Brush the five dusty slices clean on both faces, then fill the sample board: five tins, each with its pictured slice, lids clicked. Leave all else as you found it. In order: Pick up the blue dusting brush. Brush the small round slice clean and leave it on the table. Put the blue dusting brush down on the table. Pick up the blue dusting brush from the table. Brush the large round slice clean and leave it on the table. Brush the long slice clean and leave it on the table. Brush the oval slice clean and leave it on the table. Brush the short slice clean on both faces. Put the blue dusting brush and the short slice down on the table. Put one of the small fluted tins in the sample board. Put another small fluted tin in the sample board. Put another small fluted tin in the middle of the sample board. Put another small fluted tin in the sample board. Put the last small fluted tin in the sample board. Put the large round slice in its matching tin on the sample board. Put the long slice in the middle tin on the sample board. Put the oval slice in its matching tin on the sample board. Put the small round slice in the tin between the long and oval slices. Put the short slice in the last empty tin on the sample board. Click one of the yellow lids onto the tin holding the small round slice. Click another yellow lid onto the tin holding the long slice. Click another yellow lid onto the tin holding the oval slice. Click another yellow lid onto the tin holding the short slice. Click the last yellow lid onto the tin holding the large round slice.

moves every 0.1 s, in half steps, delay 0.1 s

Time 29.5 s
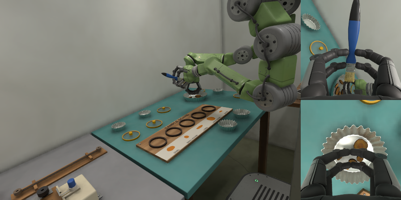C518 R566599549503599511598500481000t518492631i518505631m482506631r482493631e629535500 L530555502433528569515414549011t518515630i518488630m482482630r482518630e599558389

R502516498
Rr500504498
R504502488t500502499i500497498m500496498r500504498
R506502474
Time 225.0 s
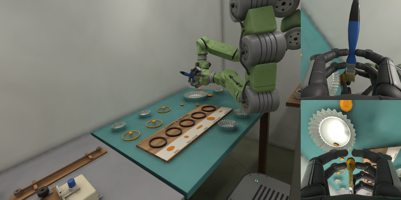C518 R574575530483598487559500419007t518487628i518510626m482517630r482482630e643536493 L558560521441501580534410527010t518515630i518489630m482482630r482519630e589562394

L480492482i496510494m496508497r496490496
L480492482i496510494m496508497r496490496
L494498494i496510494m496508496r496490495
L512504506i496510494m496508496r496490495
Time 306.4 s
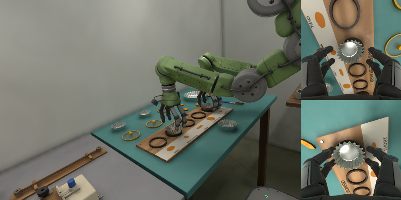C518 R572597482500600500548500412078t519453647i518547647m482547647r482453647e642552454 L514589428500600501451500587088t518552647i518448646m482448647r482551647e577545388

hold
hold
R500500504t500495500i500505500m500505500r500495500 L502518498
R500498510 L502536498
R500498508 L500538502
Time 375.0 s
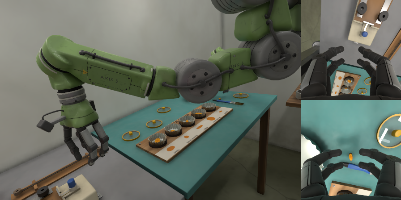C518 R606595528502600504588500452037t518473631i518526631m482526631r482474631e621540450 L451565348500600500416500554034t519526647i518475647m482475647r482525646e524526350

hold
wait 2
R500500498
hold
hold
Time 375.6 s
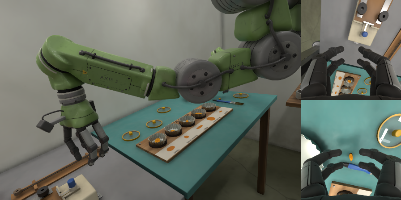C518 R605595528502600505588500452037t518473631i518526631m482526631r482474631e620540450 L451565348500600500416500554034t519526647i518475647m482475647r482525646e524526350

hold
Rt500505500i500495500m500495500r500505500
hold
Ri500495500m500495500r500505500
Rt500503500i500495500m500495500r500505500
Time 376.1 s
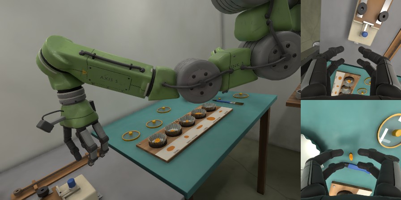C518 R605596528502600505588500452029t518477631i518522631m482522631r482477631e620540450 L451565347500600500416500554034t519526647i518475647m482475647r482525646e524526350

Ri500497500
Rt500502500m500498500
Rt500499499i500498499m500498499r500502499
Rt500502499i500494498m500495498r500505498
R500516498500506500500t501500500i500499500m500499500r500501500
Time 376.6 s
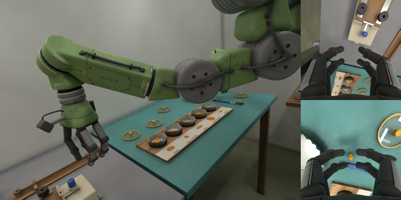C518 R605595528502600505588500452023t518480630i518519630m482518631r482482631e620540450 L451565347500600500416500554034t519526647i518475647m482475647r482525646e524526350

R498546496502516498500t500503499i500496498m500496498r500504498
R498560494502518498500t500501501i500503501m500503501r500497501
R500546496
R502524500t500500501
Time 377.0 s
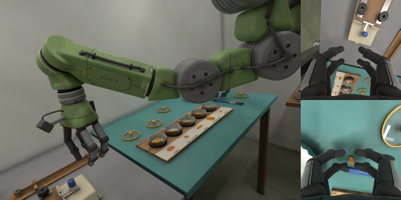C518 R605603527504600505583499445018t518481630i518515629m482515629r482485629e620543449 L451565347500600500416500554034t519526647i518475647m482475647r482525646e524526350

R502510500
hold
hold
hold
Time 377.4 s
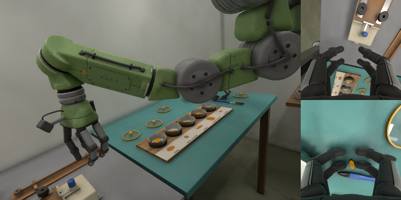C518 R605606528504600505583500444021t518481631i518518630m482518630r482482630e620544449 L451565347500600500416500554034t519526647i518475647m482475647r482525646e524526350

Rt500506500i500495501m500496501r500504501 L515508544
R502502498 L531516586498500502500
Rt500505500i500495500m500495500r500505500 L539520606
R502500500t500503500i500494500m500495500r500505500 L539518608
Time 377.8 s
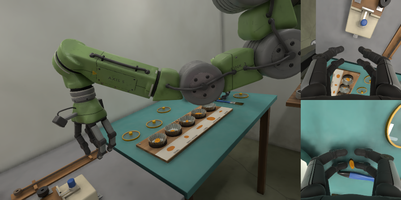C518 R605606527504600505583500444012t518486631i518515631m482515630r482485630e620544449 L455567359499600499416500554034t519526647i518475647m482475647r482525646e527528353

Rt500503500i500494499m500495500r500505500 L539520608500498500500
Rt500503500i500495500m500495501r500505501 L539520606500498500500
R502500498t500503500i500495500m500501500r500499500 L537520606500500502500
Rt500504500i500495500 L537520606500500502500
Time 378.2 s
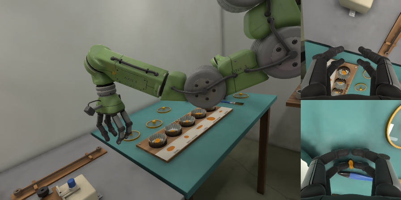C518 R605606528504600505583500444003t518490631i518509631m482512631r482488631e620544449 L463571382499600497415500553034t519526647i518475647m482475647r482525646e532532358

Rt500504500 L537520606
Rt500504500 L537520606500498500500
R500490498t500500498i500498498m500498499r500502499 L537518606498498502500
R500474498t500500498i500496497m500496499r500503499 L537520606
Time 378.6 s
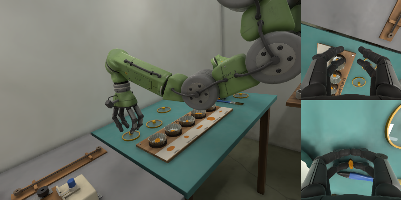C518 R605606527504600505583500444000t518493632i518506631m482513630r482487630e620544449 L470576404498600496415500553034t519526647i518475647m482475647r482525646e533536365

R500444498t500501498i500495497r500504499 L537520606
R498422494r500504499e498490504 L537520604500500500500e491494548
R482430476i500497499 L537518604
R467452454500498500500 L537518606500500502500
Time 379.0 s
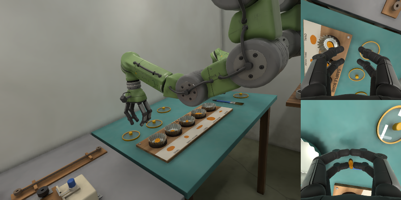C518 R604595527504600506583500444000t518492630i518505630m482512630r482488630e620542449 L478580427497600493415501553034t519526647i518475647m482475647r482525646e531537374

R451476431 L537518606
R439490419498498500500 L537520604502498502500
R433498413498496500500 L535520604
R433500411 L533518598500500502500
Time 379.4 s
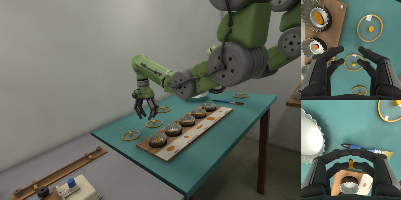C518 R594590513504600506584500445000t518492630i518505630m482512630r482488630e619543440 L486585449496600492414500552034t519526647i518475647m482475647r482525646e529536388

R435500409498496502500 L521508562500500500500
R435500411 L508502522
R439504415498498500500 L500498500
R445510425498498500500
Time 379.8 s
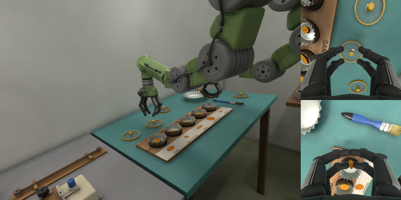C518 R580591495503600506585500447000t518492630i518505630m482512630r482488630e620545429 L489587460496600491414501552034t519526647i518475647m482475647r482525646e529534398

R467524454
R486534482
R498524498
hold
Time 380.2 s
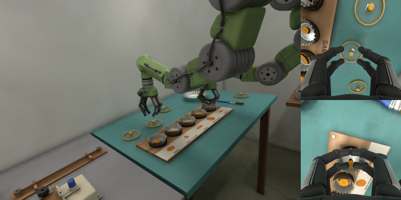C518 R574596487504600505586499448000t518492630i518505630m482512630r482488630e620547425 L489587460496600492414500552034t519526647i518475647m482475647r482525646e529534398

R502500500
Rt500501499 L500498496
hold
Ri500498498
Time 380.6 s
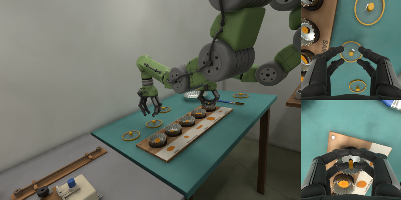C518 R574596487503600505585500448000t518492630i518505630m482512630r482488630e621548425 L489587460496600492414500552034t519526647i518475647m482475647r482525646e529534398

L500500496
L498500496
Ri500498499
hold
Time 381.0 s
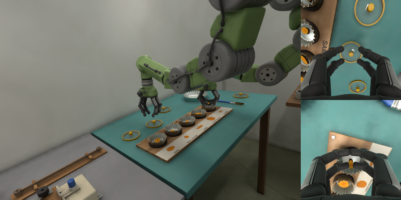C518 R574596487503600505586500448000t518492630i518505630m482512630r482488630e621548425 L489587460496600492414500552034t519526647i518475647m482475647r482525646e528534397

hold
Rt500500499i500499500m500498499r500502499
Rt500494500i500507500m500503499r500497499
Rt500487502i500515500m500508500r500492500
Rt500487500i500517500m500509500r500490500
Rt500492501
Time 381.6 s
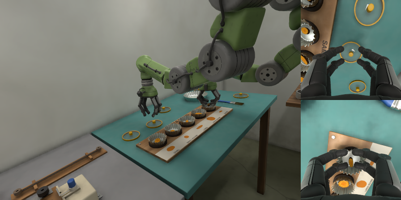C518 R574596487503600505586500448014t518483631i518514630m482516630r482484630e621548425 L489587460496600492414500552034t519526647i518475647m482475647r482525646e528534398

Rt500497499i500506500
hold
hold
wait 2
R502484498 L500516498
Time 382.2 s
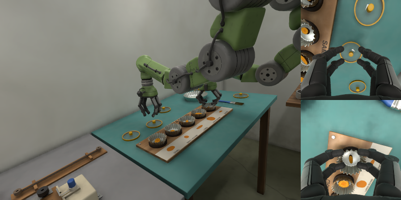C518 R574596487503600505586500448029t518478630i518522630m482521630r482478630e621548425 L489587460496600492414500552034t519526647i518475647m482475647r482525646e528534398

R502458498 L500550496
R500454498 L500564496
R500474498 L500550496502498502500
R500494498500500500500 L500528498
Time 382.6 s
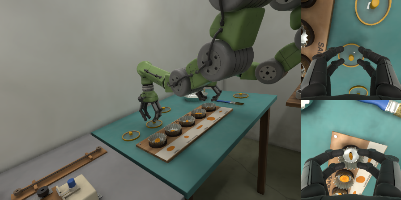C518 R574590487503600505586500448029t518478630i518522630m482522630r482478630e620545426 L489595460496600492414501552034t519526647i518475647m482475647r482525646e528537397

L502514498502500500500
hold
hold
L500500498t500497500i500503500m500503500r500498500
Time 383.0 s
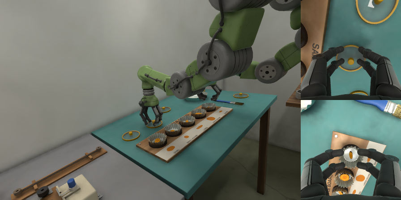C518 R574589487503600505586500448029t518478630i518522630m482522630r482478630e620545426 L489599460496600493414500551034t519526647i518475647m482475647r482525646e529538397

Lt500491500i500508500m500509500r500492500
Lt500488500i500512500m500512500r500488500
Lt500489500i500511500m500512500r500488500
Lt500498499i500504499m500504499r500496499
Lt500498498i500505497m500505497r500494497
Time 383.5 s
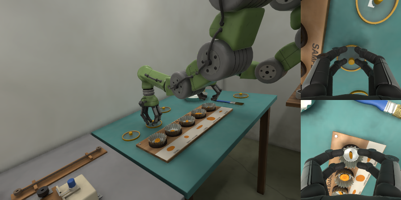C518 R574589487503600505586500448029t518478630i518522630m482522630r482478630e620545426 L489599460496600493414500551013t519514647i518485647m482485647r482516647e529538397

Lt500496497i500508495m500509495r500491495
hold
Lt500494498i500508498m500512496r500488496
L502494498
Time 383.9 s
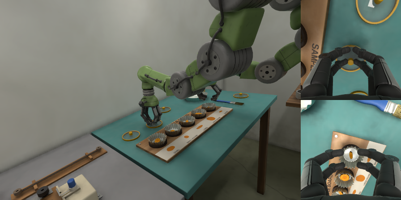C518 R574589487503600505586500448029t518478630i518522630m482522630r482478630e620545426 L489600460496600493414500551001t519510644i518493643m482486645r482514645e529539396

L502484498
L502472496t500501501i500498501m500507498r500493498
L510454482t500504502i500494502m500503499r500497499
L520440464t500503501
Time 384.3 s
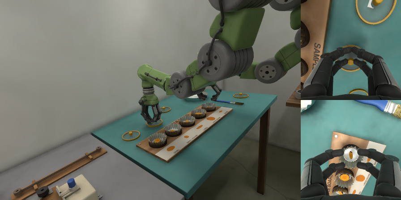C518 R574589487503600505586500448029t518478630i518522630m482522630r482478630e620545426 L489597460495600493414500551000t519509644i518495643m482486646r482514646e529538396

L541450436t500499500i500500499m500508497r500492497
L555466415t500495498i500507497m500512495r500488495
L563478403i500507497
L563478401
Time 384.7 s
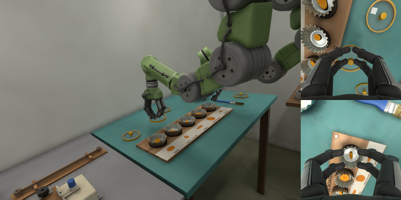C518 R574590487503600505586500448029t518478630i518522630m482522630r482478630e620545426 L496587448495600494414499551000t519509645i518493643m482486646r482514646e535540385

L563480403t500501500i500499501m500507498r500493498
L557486411t500504501i500494502m500503499r500497499
L537508440
L516528474t500499500i500501500m500508497r500492497
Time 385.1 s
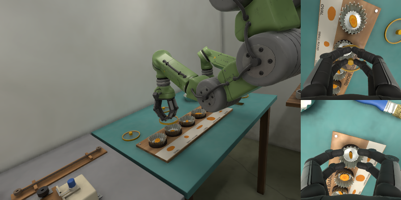C518 R574589487503600505586500448029t518478630i518522630m482522630r482478630e620545426 L509583429495600494414498551000t519510644i518493643m482486646r482515646e546542367

L504528492t500495498i500507497m500512495r500488495
L502516498
hold
Lt500501501i500499501m500507498r500493498
